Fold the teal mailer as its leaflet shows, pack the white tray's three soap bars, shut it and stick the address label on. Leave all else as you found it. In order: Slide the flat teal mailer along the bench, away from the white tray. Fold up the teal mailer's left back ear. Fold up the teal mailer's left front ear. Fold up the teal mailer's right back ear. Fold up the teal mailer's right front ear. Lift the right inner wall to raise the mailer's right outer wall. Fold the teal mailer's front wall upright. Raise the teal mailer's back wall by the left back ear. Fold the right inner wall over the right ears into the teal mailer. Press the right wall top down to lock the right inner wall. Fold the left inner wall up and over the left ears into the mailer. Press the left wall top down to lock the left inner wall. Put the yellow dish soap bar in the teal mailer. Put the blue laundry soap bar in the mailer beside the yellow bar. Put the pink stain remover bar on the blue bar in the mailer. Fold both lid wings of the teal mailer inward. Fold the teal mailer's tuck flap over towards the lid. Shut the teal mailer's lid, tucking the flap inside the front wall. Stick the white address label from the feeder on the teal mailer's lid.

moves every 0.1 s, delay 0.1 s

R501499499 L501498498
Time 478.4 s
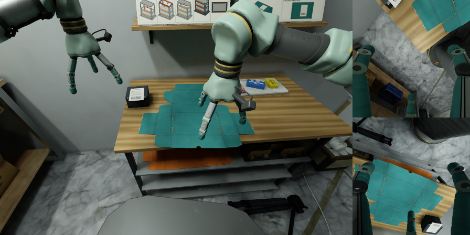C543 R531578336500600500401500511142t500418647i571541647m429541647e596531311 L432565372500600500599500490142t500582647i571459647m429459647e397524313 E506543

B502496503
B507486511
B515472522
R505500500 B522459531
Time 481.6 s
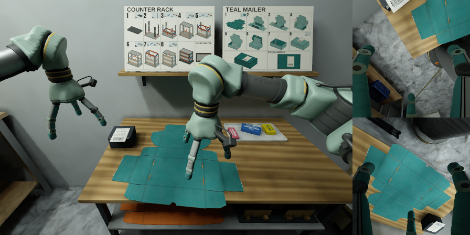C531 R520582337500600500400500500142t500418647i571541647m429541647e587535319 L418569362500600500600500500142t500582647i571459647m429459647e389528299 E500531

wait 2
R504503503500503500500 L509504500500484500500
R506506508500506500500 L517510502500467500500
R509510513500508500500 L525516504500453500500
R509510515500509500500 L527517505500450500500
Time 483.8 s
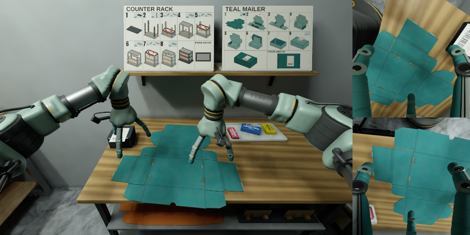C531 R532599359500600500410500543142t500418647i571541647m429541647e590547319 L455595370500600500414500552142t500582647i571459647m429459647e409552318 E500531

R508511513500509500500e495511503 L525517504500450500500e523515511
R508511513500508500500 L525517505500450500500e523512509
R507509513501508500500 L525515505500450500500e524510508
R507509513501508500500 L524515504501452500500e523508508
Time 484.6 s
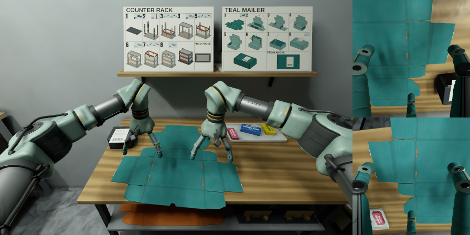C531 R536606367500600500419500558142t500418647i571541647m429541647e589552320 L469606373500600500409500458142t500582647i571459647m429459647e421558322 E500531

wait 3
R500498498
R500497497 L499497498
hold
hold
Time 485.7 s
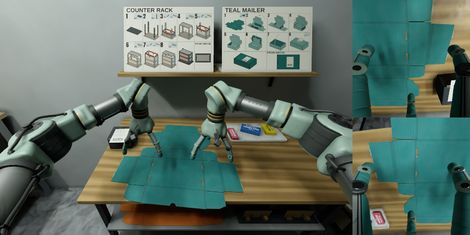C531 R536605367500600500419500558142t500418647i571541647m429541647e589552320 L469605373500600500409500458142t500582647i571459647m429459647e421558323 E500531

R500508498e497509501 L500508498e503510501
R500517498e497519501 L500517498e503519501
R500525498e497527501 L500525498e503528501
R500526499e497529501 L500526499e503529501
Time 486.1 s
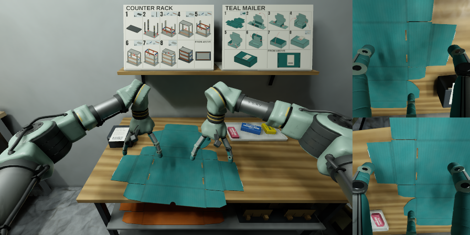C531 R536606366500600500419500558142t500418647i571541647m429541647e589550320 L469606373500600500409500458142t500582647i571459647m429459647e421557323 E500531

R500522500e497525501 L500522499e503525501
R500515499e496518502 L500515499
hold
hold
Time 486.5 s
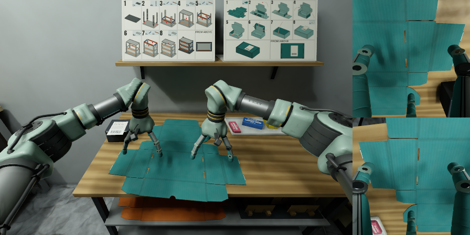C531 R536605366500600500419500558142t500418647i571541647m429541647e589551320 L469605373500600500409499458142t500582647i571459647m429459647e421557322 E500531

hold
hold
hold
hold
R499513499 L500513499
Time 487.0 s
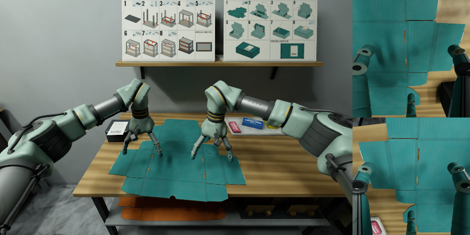C531 R536605367500600500419500558142t500418647i571541647m429541647e589551320 L469605373500600500409500458142t500582647i571459647m429459647e421558323 E500531

R498528499 L499527499
R497540499 L498540499
R497541500 L497541500501501499500
R497533500 L498533500
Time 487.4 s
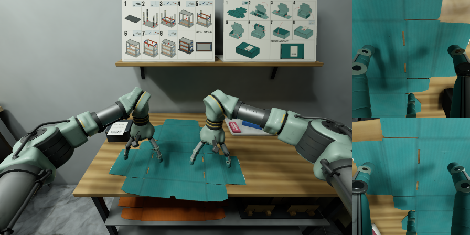C531 R536614367500600500418500558142t500418647i571541647m429541647e589556320 L468614373500600500409499458142t500582647i571459647m429459647e421563322 E500531

R499524499 L499524499
R499517499 L500517498500500500500
R500514498 L500514498
R500510499 L500509499
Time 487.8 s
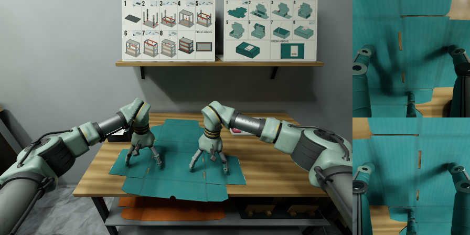C531 R535623367500600500419500558142t500418647i571541647m429541647e589563320 L468623373500600500409501459142t500582647i571459647m429459647e420570321 E500531

hold
L500503499
hold
hold
R500504491499499500500 L500503488500499500500
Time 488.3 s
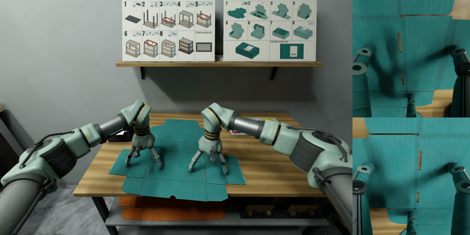C531 R535625367500600500419500558142t500418646i571541647m429541647e588564321 L468625374500600500409500459142t500583646i572459646m429459646e421571322 E500531

R500504482500498500500 L499504477500498500500
R500504474500497500500 L499504467500497500500
R500504471500497500500 L499504464500496500500t500498501
R501504471499497500500 L499504464500496500500m502501501
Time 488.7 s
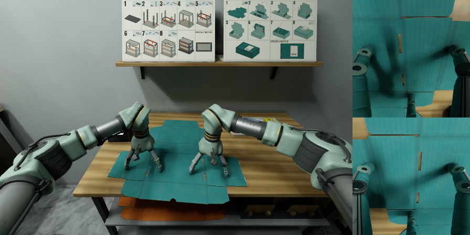C531 R535625363500600500417500556142t500418646i571542647m428541646e591564319 L468625369500600500410500457142t500583646i571458646m428459646e417572320 E500531

R501504472499497500500 L499504464
R500504472500497500500i501499500 L500504464500497500500
R500504472500497500500t500501500i501498500m502499501 L500504464500497500500i500502501
R500504471500497500500 L499505464500496500500
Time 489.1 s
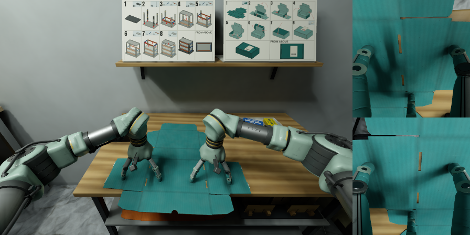C531 R535625355500600500415500553142t500418646i571542646m428542646e595565318 L468625358500600501411500454142t500582647i571458646m428459646e411574317 E500531

R500504473t500501501 L499505466500496500500
R500504479499498500500 L499505475
Rt500502501m503499501
Lt500498501
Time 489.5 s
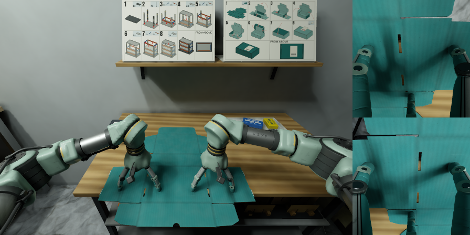C531 R535625347500600500414500551142t500417647i571541646m428542646e598566316 L468625348500600501413500451142t500582647i571458647m429459647e406576315 E500531

Ri500498501 Li499503501
R500504497500500500500m503498502
Li499503500
Rm504498502 L500502496t500494500i496504500m505503500
L499491497t500487500i489507500m511506500
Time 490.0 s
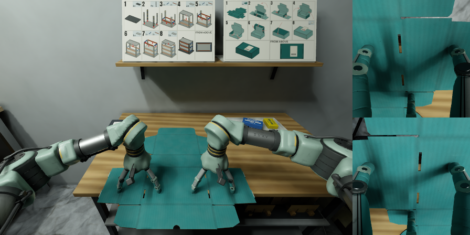C531 R535625347500600500414500550142t500418646i571541647m428542646e598566316 L468625347500600501413500451142t500582647i571458647m429459647e406576315 E500531

Rt500502501 L499476498500500499500m511506500
L496464503t500489500i489507500m510506500
L493459508501501498500t500494500i490506500m510506500
Rm504498501 L487468515504506492500t500495500i490506500m510506500
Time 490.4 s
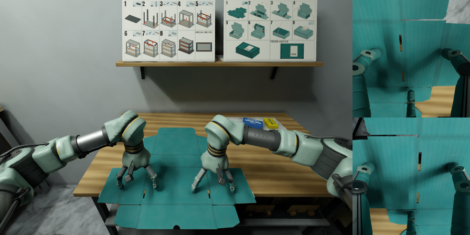C531 R535625347500600500414500550142t500417646i571541647m428541647e598566316 L468621346500600500413500450124t500570647i561465647m440465647e406573315 E500531

L483479521507511485500t500495500i489506500m510506500
Ri499498500 L480491524509516480500t500494500i489506500m510506500
L480496525511518477500t500493500i489506500m510506500
Rt500503501 L481498525511519477500t500492500i489506500m510506500e475529475
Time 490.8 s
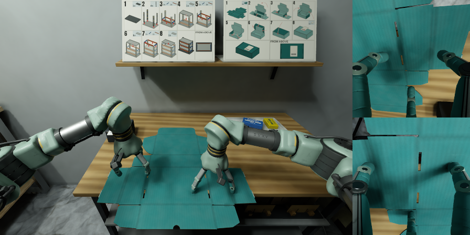C531 R535625347500600500414500550142t500418647i571541647m429541646e598566316 L463611353514599506410515460098t500562647i547473647m453473647e399571311 E500531

Rm504498502 L481499525512519476500t500491500i490506500m510506500
L481500526512519476500t500491500i490506500m510506500
L481500526512518476500t500491500i490506500m510506500
Ri499498501 L482500526511518476500t500489500i496502500m509505500
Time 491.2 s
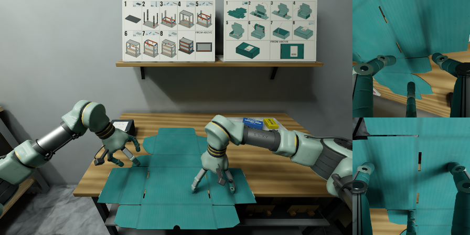C531 R535625346500600500414500550142t500418647i571541646m429541646e598566316 L457610362543590511412544485071t500551647i534480647m465480647e391580303 E500531

L483500525510517478500t500488500i496502500m505503500
L488500518508513484500t500488500i496502500m503502500
Lt500495499i494504498m506504498
Ri499498501 Lt500486495i480512492m519511492
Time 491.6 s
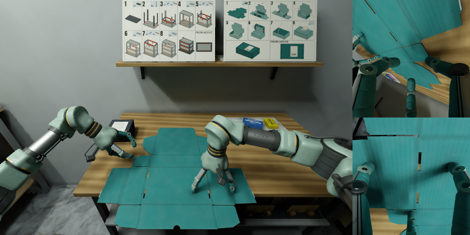C531 R535625346500600500414500550142t500418646i571541646m429541646e599566316 L452610371567574510426567507051t500537647i528484647m473484647e390585301 E500531

Lt500497500i498501500m502501500
Lt500489498i490505497m509505497
Rm504499502 L501501499t500502502i510494504m490494504
L503515498
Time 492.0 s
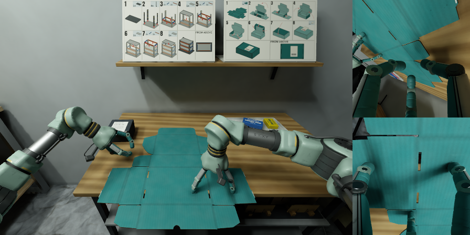C531 R535625346500600500414500550142t500418646i571541646m429541646e599566316 L452610371569572510427568510030t500527645i518490644m482490644e390585301 E500531

Rt500504501 L505529498500499501500
L507532498
L507523499
L509511499
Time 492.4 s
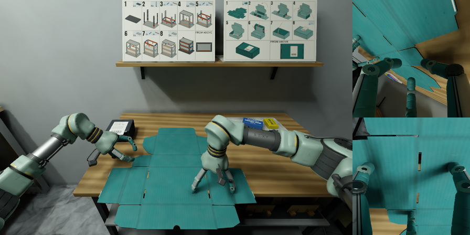C531 R535625347500600500414500550142t500418646i571541646m429541647e599566316 L453618371568572510427567510043t500529646i526485647m475485647e391589300 E500531

L511505499
Ri498498502 L513501499
L513500499t500502501
Rt500503502m505498502 L511493499
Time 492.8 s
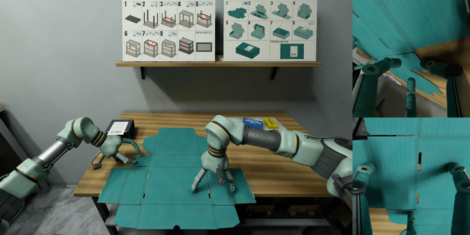C531 R535625347500600500414500550142t500418646i571541647m429541647e599566316 L456621371568573510427567510043t500528646i526485647m474485647e392591300 E500531

L510486499500500502500t500503502
L513481499500499510500t500502501
Ri499498500m505499501 L515479499500498518500
Ri499499500 L519480499500497524500t500496499
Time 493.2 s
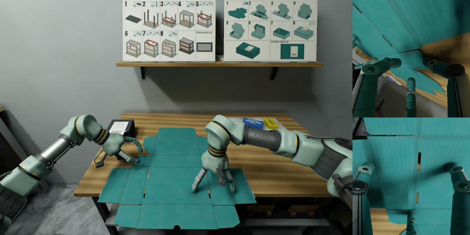C531 R535625347500600500414500551142t500418647i571541647m429540647e599566316 L458618371565575511424565509047t500534648i526485647m474485647e394589302 E500531

L521482499500497526500
Rt500504501 L523484499500496527500t500493499
Ri499499500 L520486499499497524500t500492498
Rm504500502 L501491499498499508500t500491498
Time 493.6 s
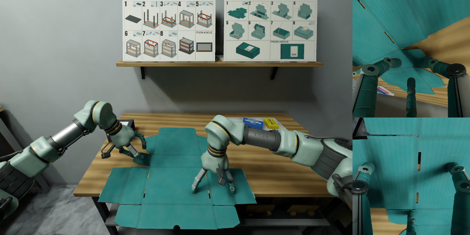C531 R535625346500600500414500551142t500418647i571541647m429540646e599566316 L463612372540591513408540506048t500536648i526485647m474485647e399578310 E500531

L480498499496502488500t500490498
L465507499496503473500t500491498
L463513499498503468500t500499500
L474521499502503471500t500503501
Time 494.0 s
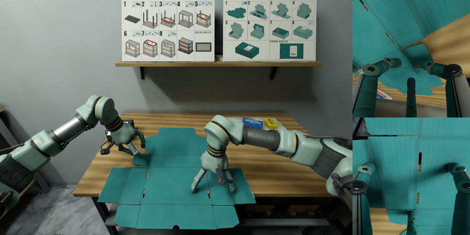C531 R535625346500600500414500551142t500419647i571541646m429541647e598566316 L459611372543590509410542505041t500526646i526485647m474485647e397576309 E500531

Rt500503501 L486526498504502477500t500504501
L500522498504502486500
Rt500503501i499499501m503499501 L508512498
L514502499t500501500
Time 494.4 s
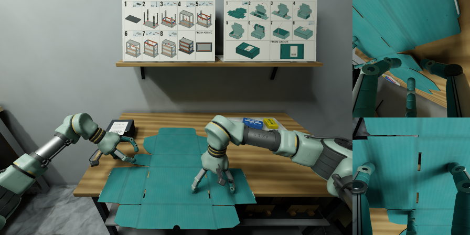C531 R535625346500600500414500551142t500418647i571541646m429541647e599566316 L454619371567573510426567509044t500529647i526485647m474485647e391589300 E500531

L515497499
L514494499
L514491499
L518483499
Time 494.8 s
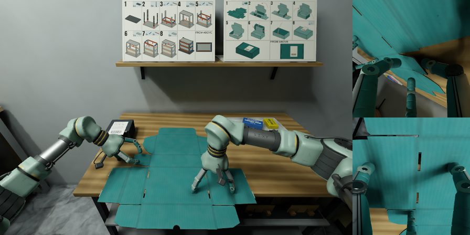C531 R535625346500600500414500551142t500418647i571541646m429541647e599566316 L458619371568572510427568510044t500530647i526485647m474485647e393590301 E500531

L523476499
Rt500503501m503500501 L528473499e515495514
Ri499499501 L532474499
L535479499
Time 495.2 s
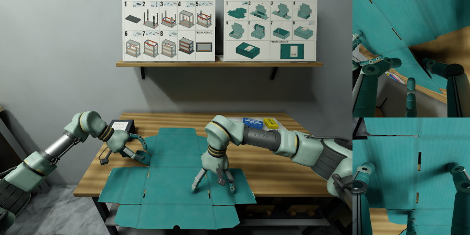C531 R535625346500600500414500551142t500418646i571541647m429541647e599566316 L465613371568573510427567510045t500531647i526485647m474485647e395588304 E500531

L538484499
L539492499t500498499
L539500499
L536511499
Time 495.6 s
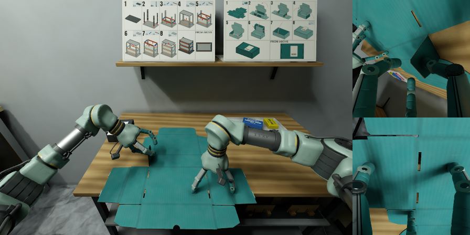C531 R535624346500600500414500551142t500418646i571541647m429541647e599566316 L477607371568573510427567510045t500531647i526485647m474485647e402587309 E500531

L532520499
L525529499
L518532499
L510524499
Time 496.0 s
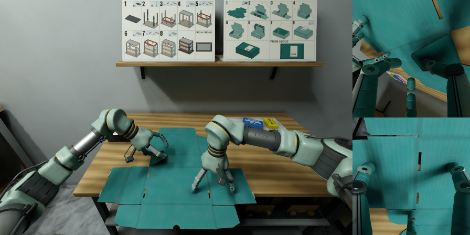C531 R535624346500600500414500551142t500418646i571541647m429541647e598566316 L488613371568573510427567510044t500529646i526485647m474485647e409591311 E500531

Rm502500501 L503510500
Rt500502501 L497488499t500503502
L493471499
L483459499t500504502
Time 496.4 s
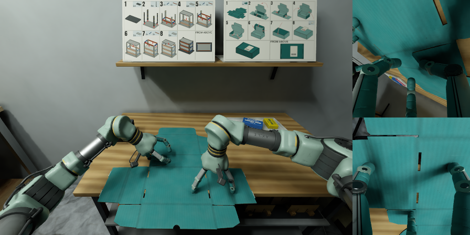C531 R535624346500600500414500551142t500418646i571541647m429541647e599566316 L490618371568573510427567510042t500527645i526485647m474485647e411594311 E500531

Ri499498500 L473457499t500503501
L464463499t500501500
L459469497
Rm502500500 L450476488t500499499
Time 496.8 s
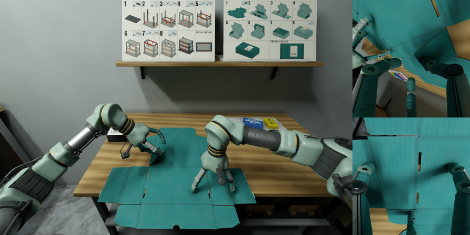C531 R535624346500600500414500551142t500418647i571541646m429541647e598566316 L483605371568573510427567510045t500531647i526485647m474485647e405586311 E500531

L444482474499500500500
L448491455498500500500
Ri499498501 L459499440497500500500
L471507429497500500500e457514450
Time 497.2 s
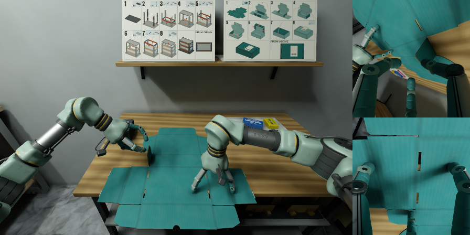C531 R535625346500600500414500551142t500418647i571541646m429541646e598566316 L465598364568572510427568509044t500530646i526485647m474485647e391582303 E500531

L478510426497500500500e461515447
L482514425497500500500
Ri499499501 L485518426497501500500
Rt500503501m502500501 L489529430497501500500
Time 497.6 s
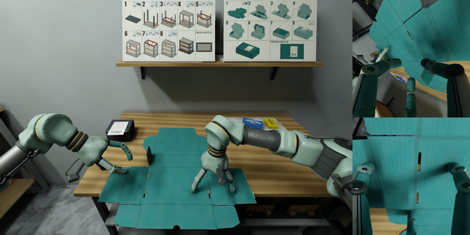C531 R535625346500600500414500551142t500418646i571541646m429541646e599566316 L456601340568573508427568507044t500530646i526485647m474485647e377587285 E500531

L493537439497501500500
L497531459
hold
hold
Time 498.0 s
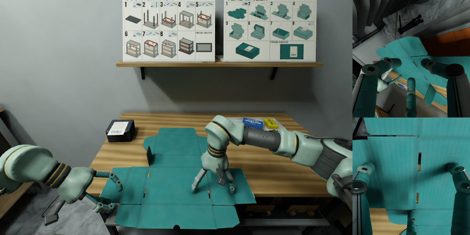C531 R535625347500600500414500551142t500418647i571541647m429541646e599566316 L453612319568573506427568505044t500530646i526485647m474485647e367589266 E500531

Ri499498501
Rt500504501
Rt500504502
Rm503499502
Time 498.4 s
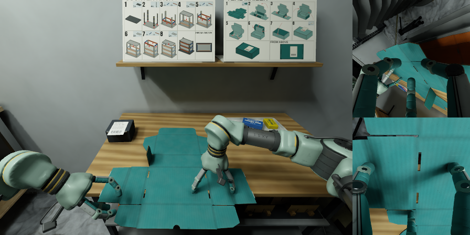C531 R535625347500600500414500551142t500418647i571541647m429541647e599566316 L452614318568573505427568505044t500530646i526485647m474485647e367589265 E500531

hold
L501500500
hold
Rm503500501
hold
Rt500503501
Rm502500500
L501505499
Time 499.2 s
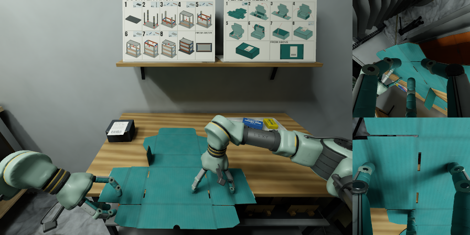C531 R535625347500600500414500551142t500418647i571541647m429541647e599566316 L453614318568573505427568505044t500530646i526485647m474485647e367589265 E500531

Ri499499500 L502516500
L504527500
L508531500
Rt500502501 L514524499
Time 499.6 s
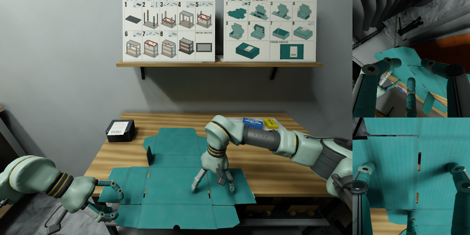C531 R535625347500600500414500551142t500418647i571541646m429541646e599566316 L453620318568573505427568505044t500530646i526485647m474485647e368591264 E500531

L523511499
L525494499
L520478499
L515469499
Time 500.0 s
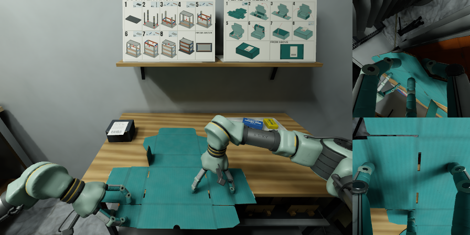C531 R535625347500600500414500551142t500418647i571541646m429541646e599566316 L460623318568573505427568505044t500530646i526485647m474485647e371596266 E500531

Rt500502500i500499501 L516466499
L523468499
L529472499
Ri499499501m503501501 L534478499
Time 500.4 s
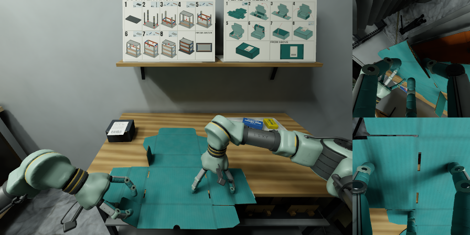C531 R535625347500600500414500551142t500418646i571541647m429541646e599566316 L466613318568573505427568505045t500531647i526485647m474485647e374595274 E500531

Rt500502501 L536483499t500498500
L538490499
L538497499
L537507499t500498500
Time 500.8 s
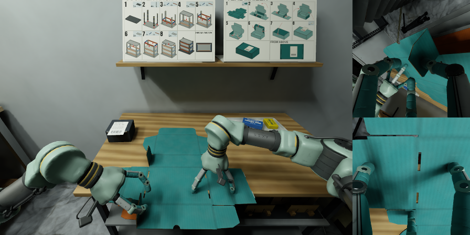C531 R535625347500600500414500551142t500418646i571541647m429541647e599566316 L478608318568573505427568505044t500530647i526485647m474485647e382597285 E500531

L534516499
Rt500502501m502500501 L528524499
L521531499
Ri499499500 L513528499
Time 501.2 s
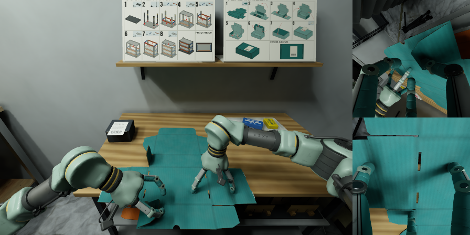C531 R535625347500600500414500551142t500418647i571541647m429541647e598566316 L488613318568573505427568505043t500529647i526485647m474485647e391602291 E500531

Rt500503501 L507518499
L500498499500500500500t500501500
L495478499t500504501
L488463500t500505501
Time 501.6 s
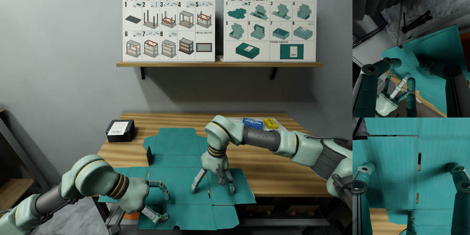C531 R535625347500600500414500551142t500418647i571541646m429541647e599566316 L491618318568573505427568505042t500527646i526485647m474485647e393606290 E500531

L478457500
L469461499
Rm502499501 L462467499
L459472500
